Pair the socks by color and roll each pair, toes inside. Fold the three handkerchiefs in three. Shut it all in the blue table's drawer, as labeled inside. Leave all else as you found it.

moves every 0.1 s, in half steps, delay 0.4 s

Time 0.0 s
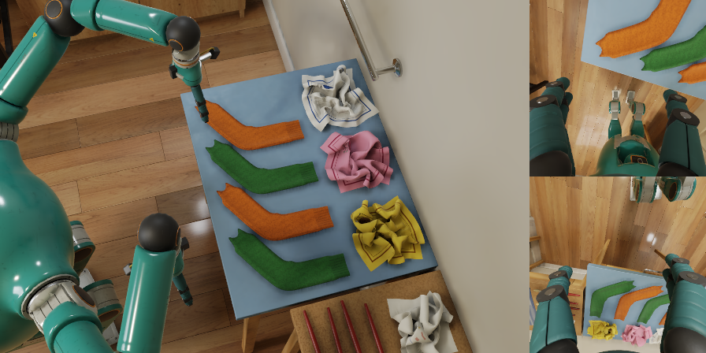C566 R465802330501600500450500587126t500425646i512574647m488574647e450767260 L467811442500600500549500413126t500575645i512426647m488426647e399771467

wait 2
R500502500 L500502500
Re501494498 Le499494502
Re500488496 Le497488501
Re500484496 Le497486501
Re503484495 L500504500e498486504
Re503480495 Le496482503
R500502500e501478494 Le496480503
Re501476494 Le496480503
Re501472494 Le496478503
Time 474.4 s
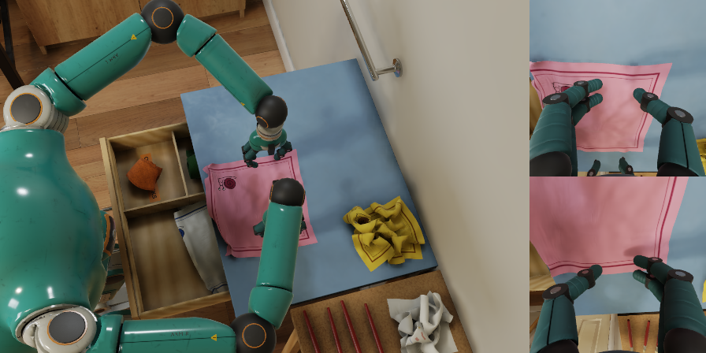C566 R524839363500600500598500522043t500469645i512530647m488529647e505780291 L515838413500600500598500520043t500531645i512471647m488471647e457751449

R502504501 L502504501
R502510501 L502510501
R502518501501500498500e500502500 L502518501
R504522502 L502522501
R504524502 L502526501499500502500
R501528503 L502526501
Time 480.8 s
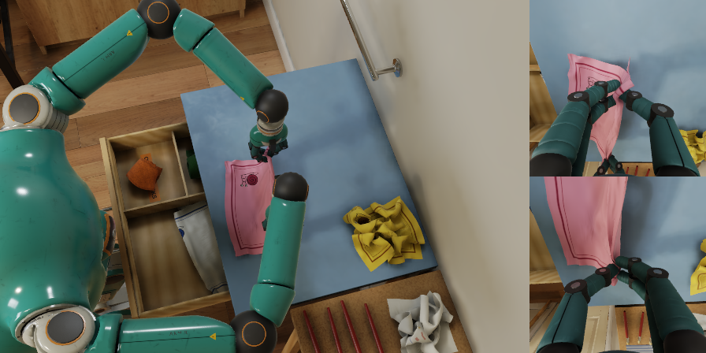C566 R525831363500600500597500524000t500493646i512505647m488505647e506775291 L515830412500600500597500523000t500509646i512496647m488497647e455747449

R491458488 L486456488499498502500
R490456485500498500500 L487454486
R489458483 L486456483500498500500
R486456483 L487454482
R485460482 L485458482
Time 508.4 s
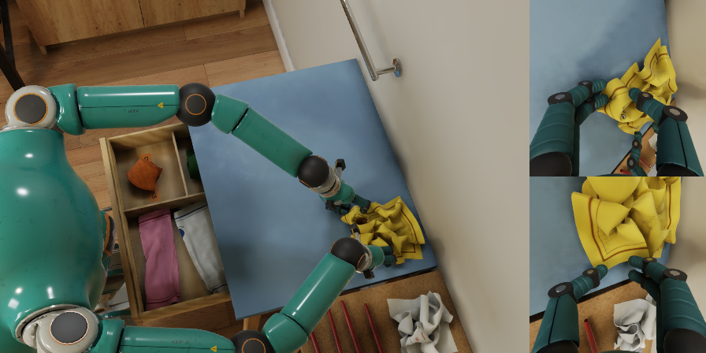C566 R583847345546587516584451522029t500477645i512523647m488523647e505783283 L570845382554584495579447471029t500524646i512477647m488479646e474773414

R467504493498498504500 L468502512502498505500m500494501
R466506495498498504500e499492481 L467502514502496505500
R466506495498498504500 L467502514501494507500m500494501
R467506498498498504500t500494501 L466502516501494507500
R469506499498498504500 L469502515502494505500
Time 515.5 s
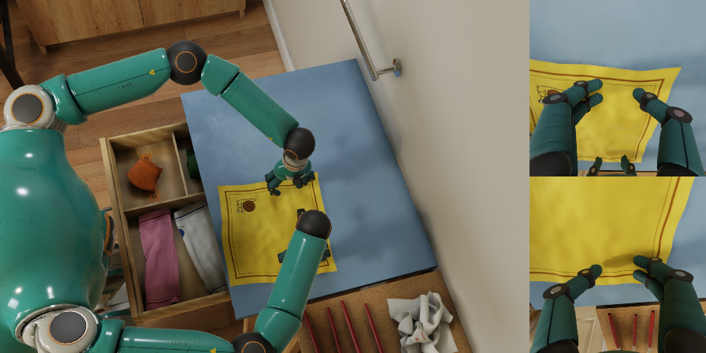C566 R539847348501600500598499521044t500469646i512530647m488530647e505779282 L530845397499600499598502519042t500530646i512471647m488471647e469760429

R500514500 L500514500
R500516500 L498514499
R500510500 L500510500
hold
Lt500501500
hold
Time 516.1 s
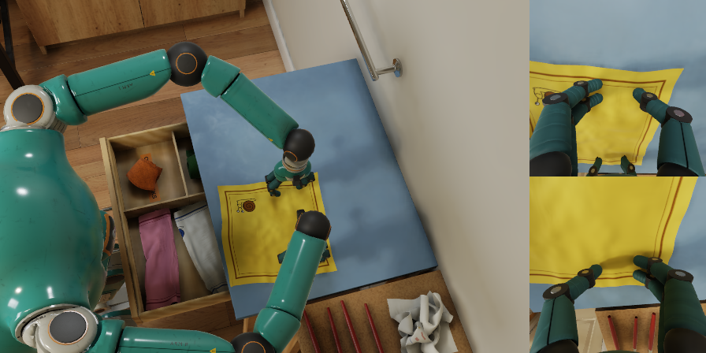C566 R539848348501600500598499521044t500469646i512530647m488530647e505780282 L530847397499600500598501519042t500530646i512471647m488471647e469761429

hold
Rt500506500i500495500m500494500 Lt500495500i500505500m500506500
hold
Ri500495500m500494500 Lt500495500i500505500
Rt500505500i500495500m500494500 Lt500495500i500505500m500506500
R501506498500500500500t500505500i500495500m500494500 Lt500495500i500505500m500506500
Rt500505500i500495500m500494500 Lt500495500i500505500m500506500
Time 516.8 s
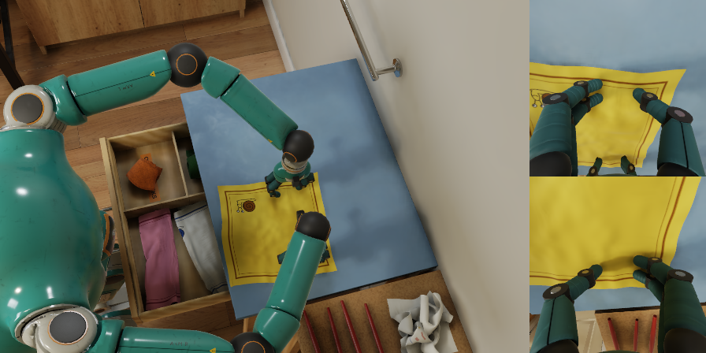C566 R539849348501600500598499521042t500470646i512529647m488529647e505781283 L530848397499600500598501519040t500530645i512472647m488472647e470762429

Rt500505500i500495500m500494500 Lt500496500i500505500m500506500
Rt500505500i500495500m500495500 L500504500t500496500i500505500m500505500
Rt500505500i500495500m500495500 Lt500496500i500505500m500505500
Rt500505500i500495500m500495500 Lt500496500i500505500m500505500
Rt500504500i500495500m500495500 Lt500496500i500505500m500505500
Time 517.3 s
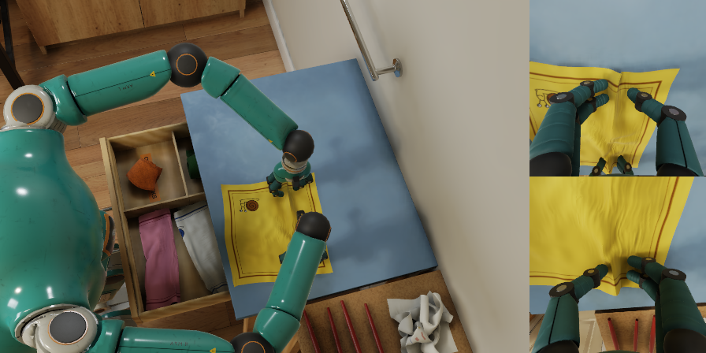C566 R539849348501600500598499521025t500478645i512521647m488519647e505781283 L530848397499600500598501519024t500521645i512479647m488481647e470762429

Rt500504500i500495500m500495500 Lt500496500i500505500m500505500
Rt500504500i500495500m500495500 Lt500496500i500505500m500505500
Rt500504500i500495500m500495500 Lt500496500i500505500m500505500
Rt500504500i500495500m500495500 Lt500496500i500505500m500505500
Rt500504500i500495500m500495500 Lt500496500i500505500m500505500
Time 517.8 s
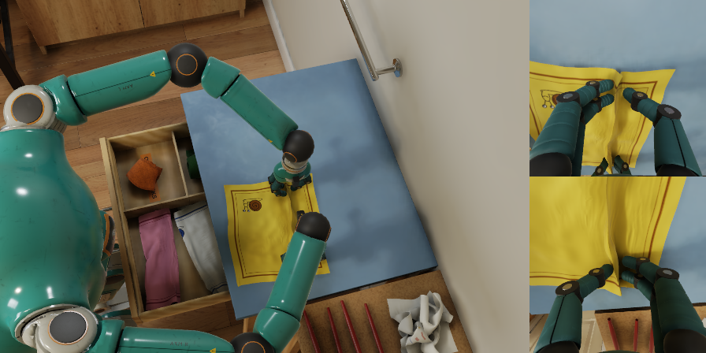C566 R539849348501600500598499521010t500486645i512514647m488512647e505781283 L530848397499600500598501519010t500515645i512487647m488488647e470762429

Rt500504500i500495500m500495500 Lt500496500i500505500m500505500
Rt500505500i500495500m500495500 Lt500496500i500505500m500505500
R500506500t500501499m500497499 Lt500499500i500503500m500502500
Rt500505498i500495498m500495498 Lt500495498i500504498m500504498
Rt500509496i500492496m500492496 Lt500491497i500507497m500507497
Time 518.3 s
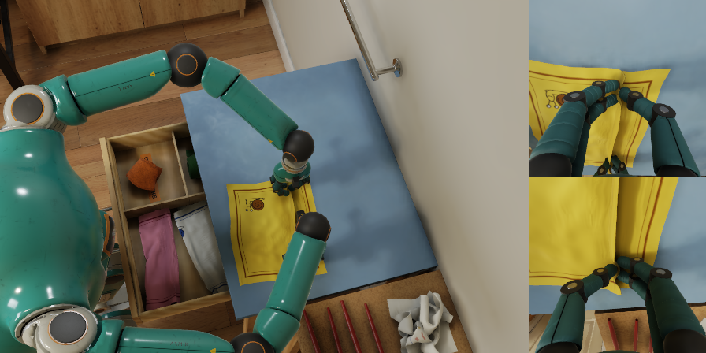C566 R539849348501600500598499521000t500491646i512506647m488505647e505781282 L530848397499600500598501519000t500510645i512494647m488495647e470762429

Rt500512495i500491496m500491496 Lt500489495i500508496m500509496
Ri500492496
hold
hold
hold
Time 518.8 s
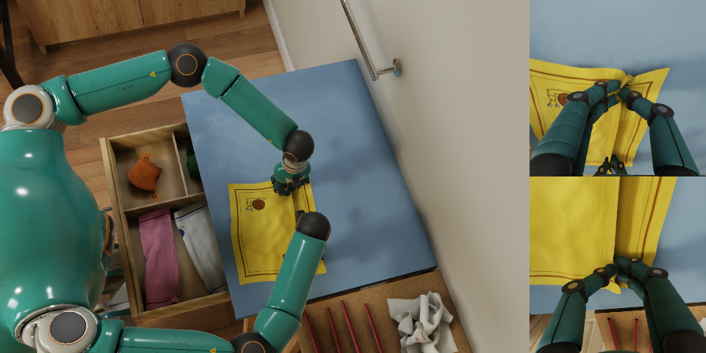C566 R539849349501600500598499521000t500490646i512504647m488504647e505781283 L530848397499600500598501518000t500509646i512496647m488497647e470762429

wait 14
R501502498 L499500502
R499496497e503490499 L499494502
R499486497 L499484502500498500500
R501476498500498500500 L497476501
R500472500 L497472501501498498500
R498472499 L497472501
R498476499499498502500 L499474502500498500500
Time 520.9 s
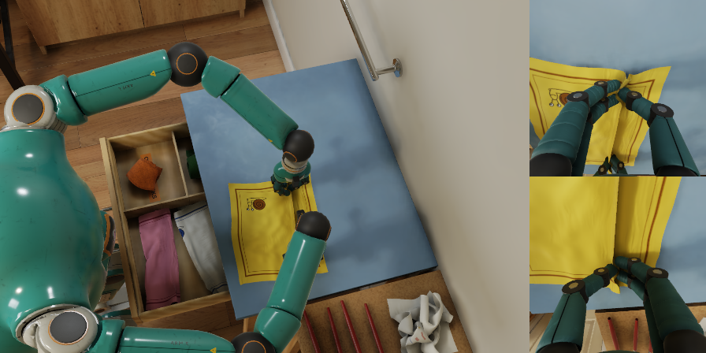C566 R539848349501600500598499521000t500491646i512504647m488504647e505780283 L530847397499600499598501519000t500509646i512496647m488497647e469761429

R500480500 L499480502500498500500
R500484500 L499486502
R501488498 L500490500500498500500
L498494499
hold
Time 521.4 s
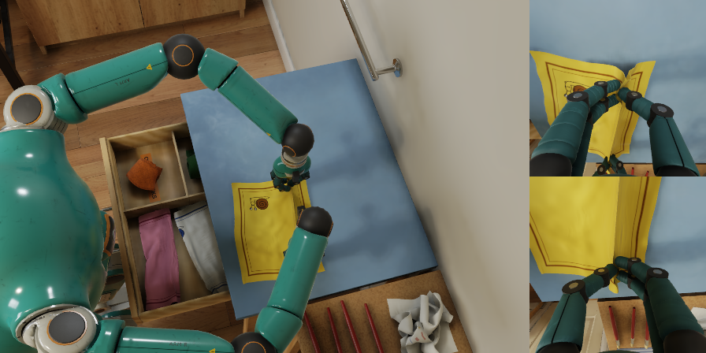C566 R539841348500600500597500523000t500491646i512504647m488504647e505776282 L529840397500600500598500520000t500509646i512496647m488497647e468757431

hold
hold
R498494499 L499494502
R496484500 L496486503
R493472501 L493474501500498500500e495476502
R491466500 L488466500
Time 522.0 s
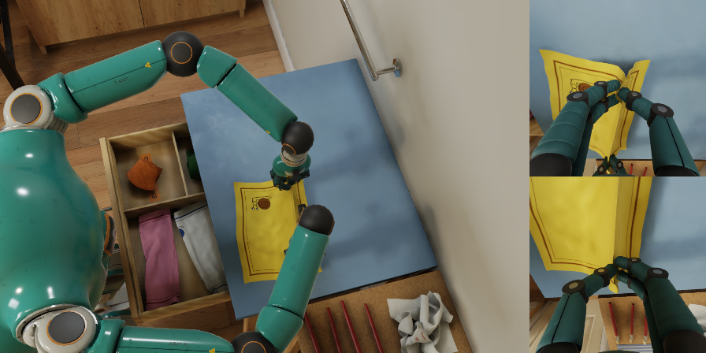C566 R539839348500600500597500523000t500491646i512504647m488504647e506775282 L529838396500600500598500521000t500509646i512496647m488497647e468755431

R489462499500498500500 L487460499
R488462500 L486460501502498501500
R488460500 L486458501
R487460499 L484460500500498500500
R484460500500498500500 L483462502500496500500
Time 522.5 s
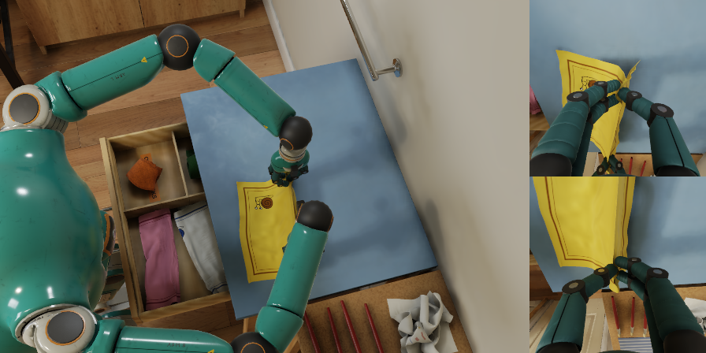C566 R537832349500600500597500523000t500491646i512504647m488504647e506772281 L527830396500600500598500522000t500509646i512496647m488497647e466749433

R484460500 L481462501
R484460500e499476497 L481460501500498500500
R482458499e499474497 L479458500
R480456498e497472496 L477458501
R479454500499498502500 L477456501
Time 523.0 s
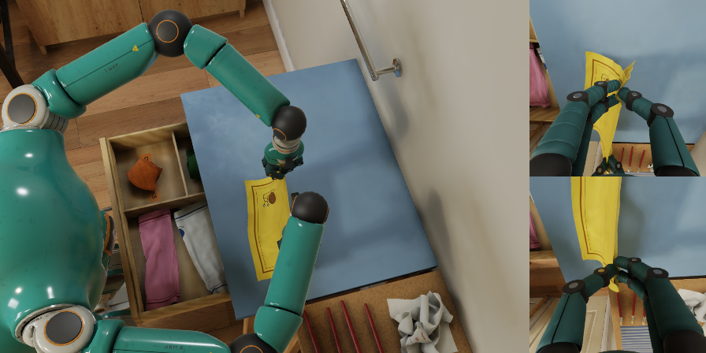C566 R533821349501600500597499525000t500491646i512504647m488504647e505767280 L522820397500600500597500524000t500509646i512496647m488497647e462742436

R478456502 L477456501
R477460501 L476460503500498500500
R477462501 L474462502
R475466500500498500500 L472466501
R474474497 L472474501
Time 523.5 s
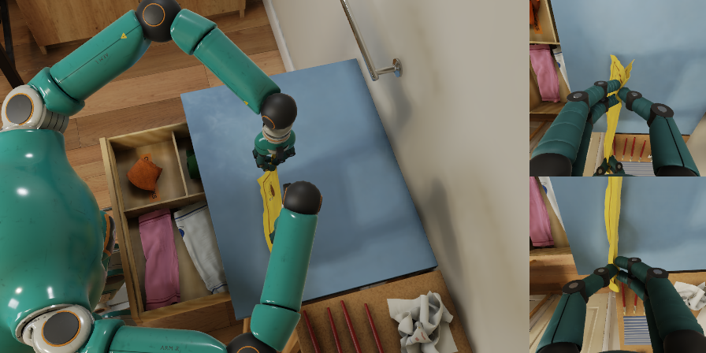C566 R527809349500600500597500525000t500491646i512504647m488504647e505760279 L516808397500600500597500525000t500509646i512496647m488497647e457735439

R471478498 L470482500499498502500e482480508
R470486497 L467488498
R466492495 L465492497
R462498495 L463496496
R460498494 L459496496
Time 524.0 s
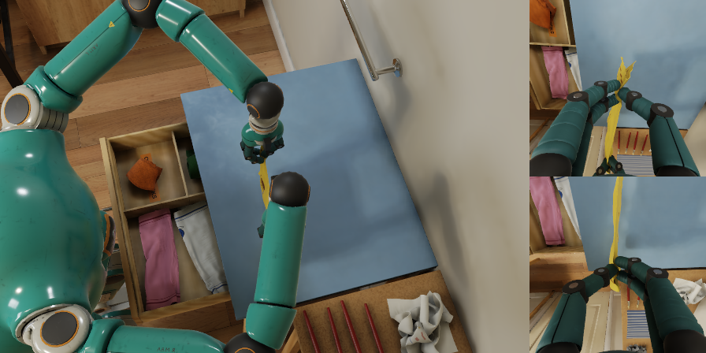C566 R520800350500600500596500526000t500491646i512504647m488504647e504756278 L508800397500600500596500526000t500509646i512496647m488497647e451729443

R456498492 L455496494
R455498491 L456498492
R453498490 L456498492
R454498488 L454498493
R456500489 L455498491
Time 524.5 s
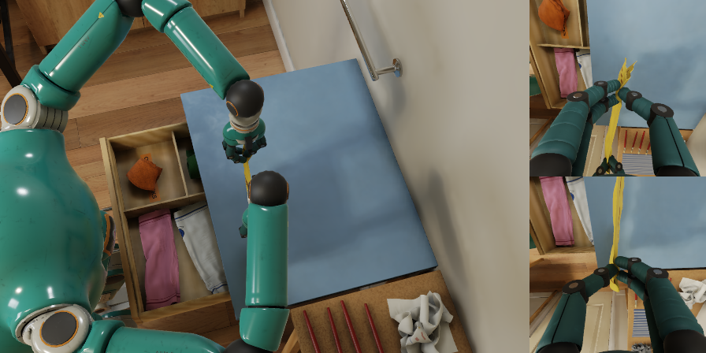C566 R510799348500600500596500526000t500491646i512504647m488504647e503754276 L497798396500600500596500527000t500509646i512496647m488497647e445726447

R457502490499500502500 L456500492e481488506
R457504490e497490494 L459504491
R458506489498500504500e497490494 L459506491501500503500
R458510489e498498495 L457510490500500504500
R458516489498500504500 L457516490
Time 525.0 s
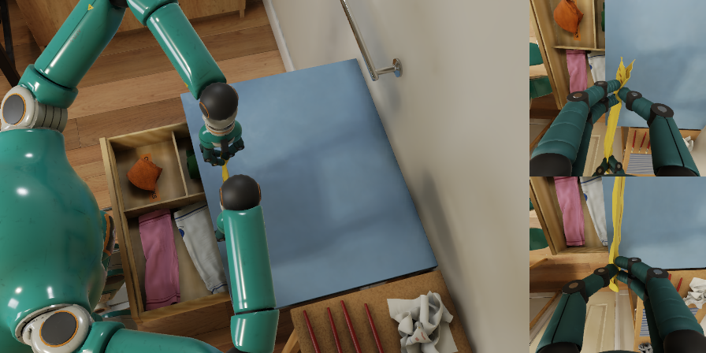C566 R498798346500600500596500526000t500491646i512504647m488504647e503754273 L485798393500600500596500527000t500509646i512496647m488497647e440723450

R458518489500500504500 L458518489498500504500
R459522487500500504500 L458520489
R461524488498500504500 L462524491500500504500
R463526489498500504500 L464524491
R467526489 L468526492498500504500
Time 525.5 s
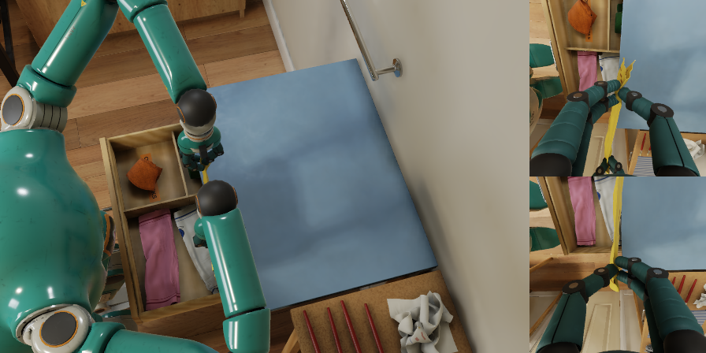C566 R487801344498600499596502526000t500491646i512504647m488504647e502753272 L474801391498600499596502527000t500509646i512496647m488497647e437722451

R474526490500500504500 L470526493498500504500
R474528493 L473528495
R475532491498500504500 L476532494499500502500
R477536492 L478536495498502504500e513506493
R479538493498500504500 L480538496
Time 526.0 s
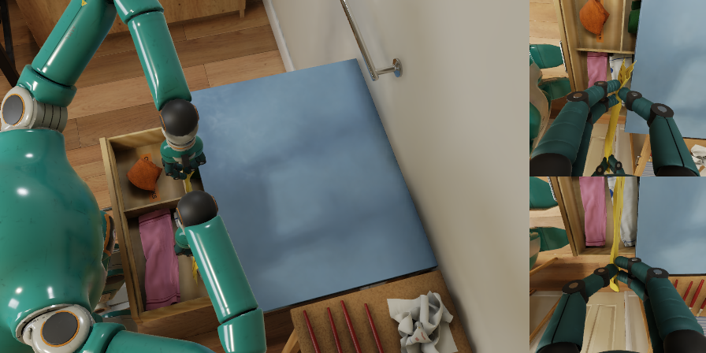C566 R477807341496600499596505526000t500491646i512504647m488504647e503756271 L464807388495600499596505527000t500509646i512496647m488497647e437723452

R481540494 L481542494501500503500
R483544493 L482544495
R487542495501500503500 L486542497499500502500
R490534497 L489536499498500504500
R492528498499500502500 L493528501
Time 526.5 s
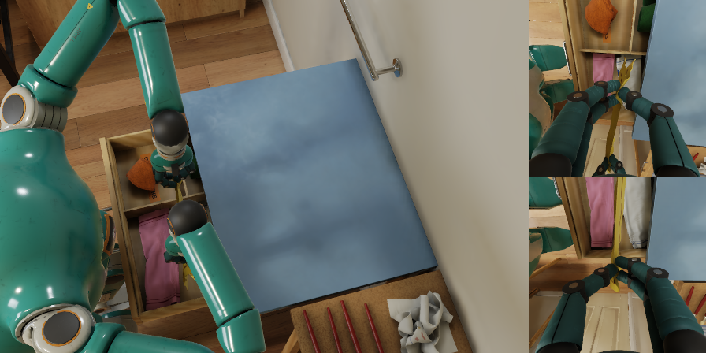C566 R471817339493600498596507526000t500491646i512504647m488504647e504761272 L459817387493600498596507526000t500509646i512496647m488497647e441725451

R495520497499498502500 L496520500
R496510498 L498512499
hold
hold
R500502500
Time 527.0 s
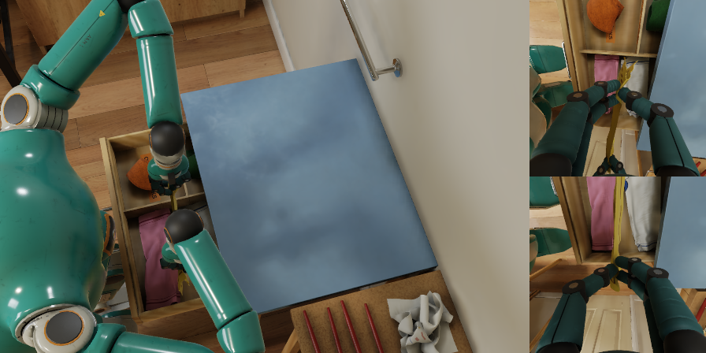C566 R469825339492600498596508526000t500491646i512504647m488504647e504766272 L456825386492600498596509526000t500509646i512496647m488497647e445729450

hold
hold
hold
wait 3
R498506499 L497506501
R498514499499500502500 L494510499
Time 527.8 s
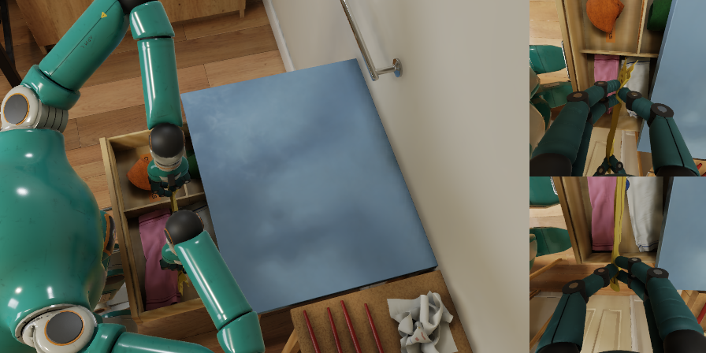C566 R469825339492600498596508526000t500491646i512504647m488504647e504767272 L456825386492600498596509526000t500509646i512496647m488497647e445729449

R496522498 L490516497501500503500
R494526494499500502500 L487520495
R492528493500500504500 L485524494498500504500
R489530494 L484526496498500504500e513512493
R485530494498500504500 L483526498500500504500e515510490
R481528494497500505500 L482524495499500506500e515510490
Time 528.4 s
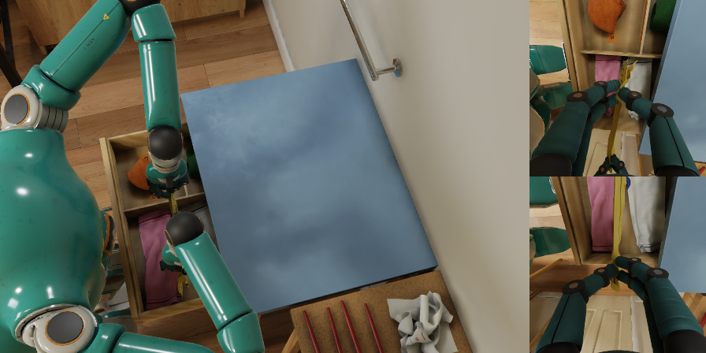C566 R468829338491600497596509526000t500491646i512504647m488504647e504769272 L454828385491600498596510526000t500509646i512496647m488497647e447731448

R481524494499500506500 L482524495498500508500e515516494
R479524493498500508500 L480524496498500508500
R476522494498498508500 L480522496499500506500
R474522493498498508500 L478522495498500508500
R475522491498500508500 L478522495498500508500
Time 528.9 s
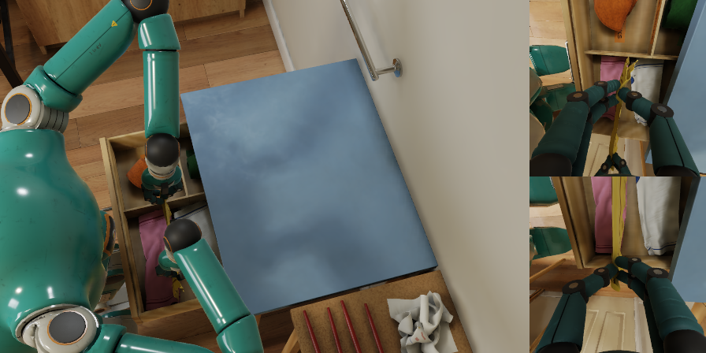C566 R464836337487599496596513526000t500491646i512504647m488504647e504774272 L450834384487599497596514526000t500509646i512496647m488497647e450733447

R477522492498500508500 L478522495498500508500
R477522492499500506500 L478522495499500506500
R476522494499500506500 L478522495499500506500
R474522493499500506500 L478520495497500505500
R475522491496500507500 L478522495497500505500
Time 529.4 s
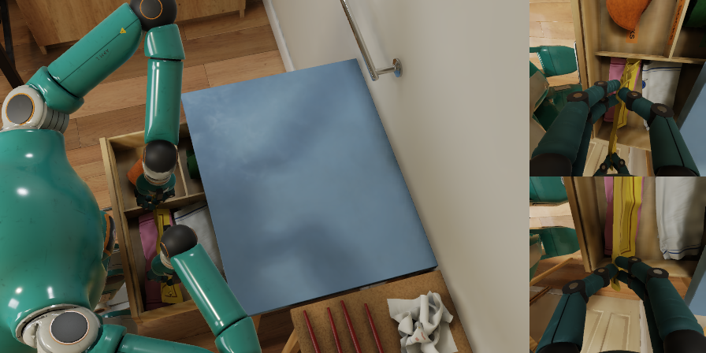C566 R458842335481598495595520526000t500491646i512504647m488504647e504779272 L445840382480598495594520526000t500509646i512496647m488497647e454738446

R477522492496500507500 L478522495499500506500
R476524494499500506500 L480522496499500506500
R476524494499500506500 L480522496499500506500
R475522491499500506500 L478522495499500506500
R477522492499500506500 L478522495499500506500e515516490
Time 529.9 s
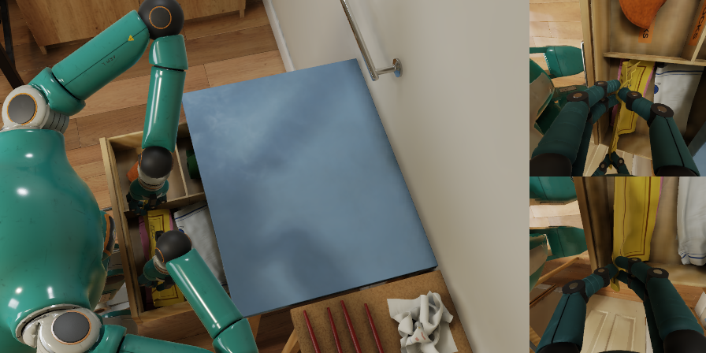C566 R451848333475596493593526525000t500491646i512504647m488504647e503786273 L438845381475597493593526526000t500509646i512496647m488497647e458744444

R477522492499498506500 L480522496499500506500
R479522493497498505500e497514505 L482520495499500506500
R482518495498500504500 L486518497
R489514496500500504500 L489516499498500504500
R491512495 L491512500
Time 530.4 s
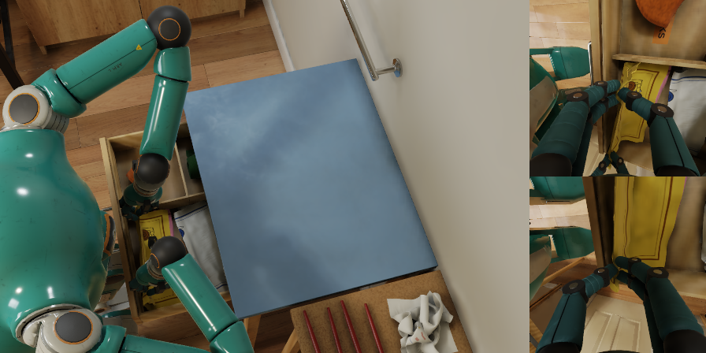C566 R445854332470595492592531525000t500491646i512504647m488504647e502792273 L433851379470595492592531525000t500509646i512496647m488497647e461749441

R496506498499500502500
hold
hold
R502502501 L504502502
R506502501 L507502504
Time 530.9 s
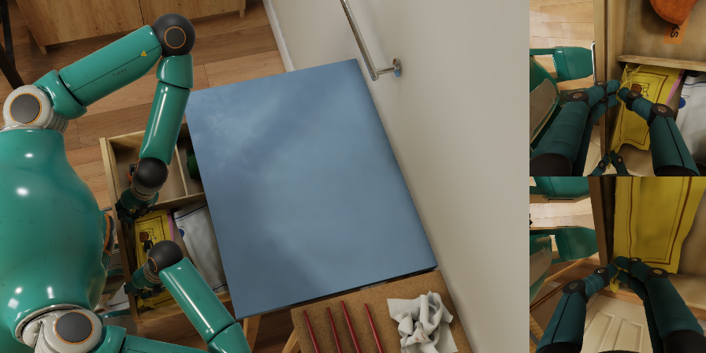C566 R442857331467594491591534525000t500491646i512504647m488504647e501794273 L430854378467594491591534525000t500509646i512496647m488497647e462753441

R511504504 L511502506
R515506506 L515504506
R518506505 L519508508
R518508505 L519510508
R518510505 L519512508
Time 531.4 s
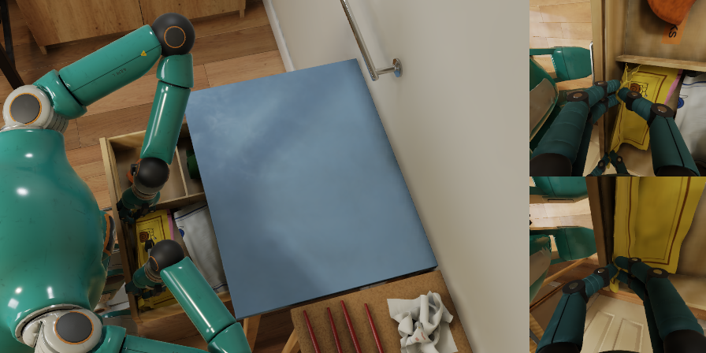C566 R443857331467594491591534524000t500491646i512504647m488504647e501794273 L431854379467594491591534525000t500509646i512496647m488497647e462753441

R516512504 L517514507
R516512504 L517514507
R516512504501500498500 L515516506
R516514504 L514518508501500498500
R516516504 L514518508
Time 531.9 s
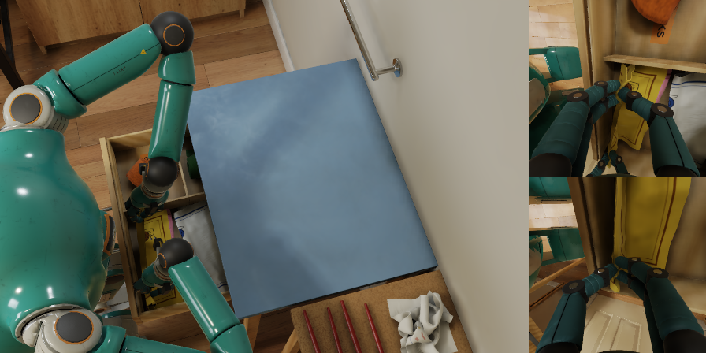C566 R448859333467594491591534524000t500491646i512504647m488504647e501794272 L437856380467594491591534525000t500509646i512496647m488497647e462754443

R514516503501500498500 L513518505
R514516503 L513518505501500498500
R514518503 L513518505
R512518502 L511518504501502498500
R511518504501498498500 L511520506
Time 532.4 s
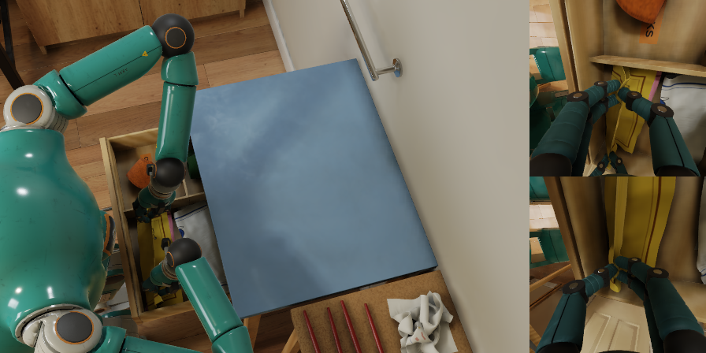C566 R452863334468594491591533524000t500491646i512504647m488504647e501795272 L441861382468594491591533525000t500509646i512496647m488497647e462757443

R511518504 L511520506501500498500
R510516503499500497500 L511518504
R508514502 L510516503e506502494
R506512501 L505512503e506502489
R504508500 L504508502e503504495
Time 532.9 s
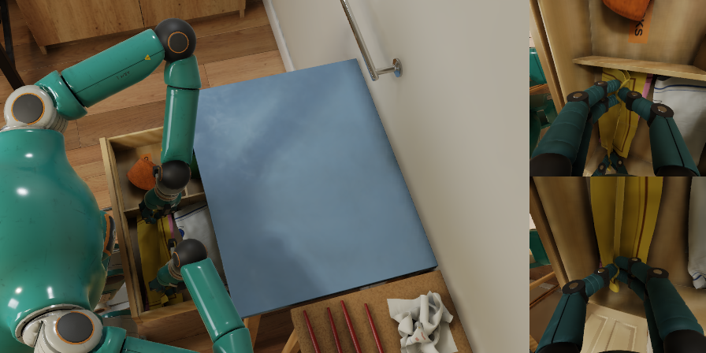C566 R456867335469595492591532525000t500491646i512504647m488504647e500796272 L444865383469595491592532525000t500509646i512496647m488497647e463760443

Le501504498
hold
R498502499
hold
L500502500501500498500m500508496
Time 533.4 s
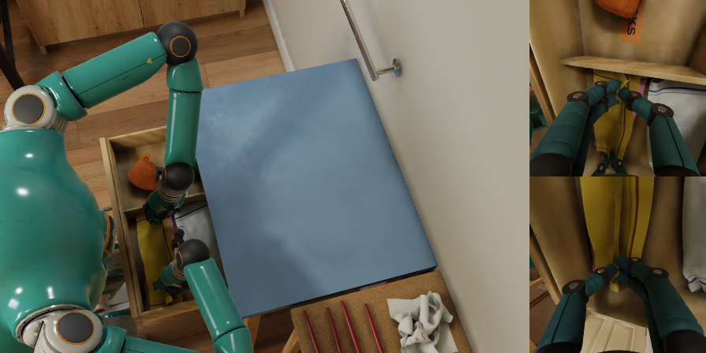C566 R458869336470595491592531525000t500491646i512504647m488504647e500797272 L445868383470595491592531525000t500509646i512496647m488497647e463761442

R503502499502500496500t500504497i500499498m500498498 L502502501503500495500t500496497i500501498m500501498
R504500500504500493500t500493499i500511499m500510499 L504500502502500492500t500508499i500489499m500489499
R506500501503500490500t500485500i500518500m500519500 L504500500502500492500t500515500i500482500m500481500
R507500504503500490500t500484500i500518500m500519500 L504500500503500490500t500516501i500482501m500480500
R505500503503500490500t500490500m500512500 L504500500503500490500m500487501
R505500503503500490500t500496500i500505500 L504500500503500490500t500504500m500494500
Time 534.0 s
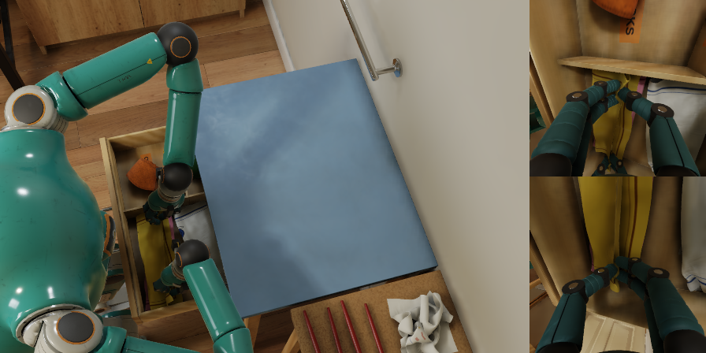C566 R458869335473596493593528525000t500490645i512507646m488506646e500797272 L446868383473596493593528525000t500510644i512494646m488495646e464761441

R505500503503500490500 L504500500503500490500
R506500501503498490500 L504500500503500490500
R506500501503500490500 L506500501503500490500
R506500501503500490500e502492505 L504498500503500490500
R506500501503500490500 L504498500503500490500
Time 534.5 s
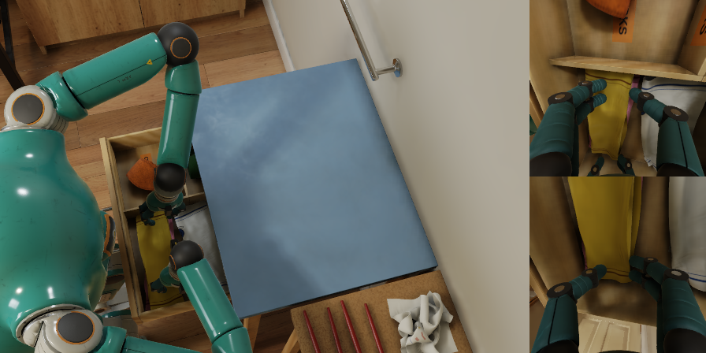C566 R460869336482598495595519526031t500475645i512524646m488524647e500797272 L447868384482598495595519526032t500525645i512476647m488476647e464760440

R505498503502500492500 L504498500502500492500
R502490501501500494500 L502492501501500494500
R503478499501500494500 L502480501501500494500e497480501
R503462499501500494500 L504464502501500494500e494464499
R503448499501500494500 L505452503501500494500
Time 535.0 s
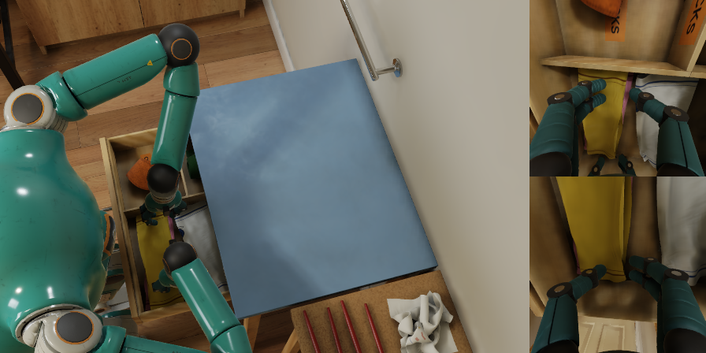C566 R462869337491600498596510526032t500475645i512524646m488524647e501796273 L449867384490600498596510526032t500525645i512476647m488476647e465760440

R508442502500500496500 L511448506
R515440501500500496500 L516446509502500496500
R520442502502500496500 L521446512502500496500
R525446500502500496500 L525450513502500496500e473448512
R531450497500500496500 L527454517502500496500e471452511
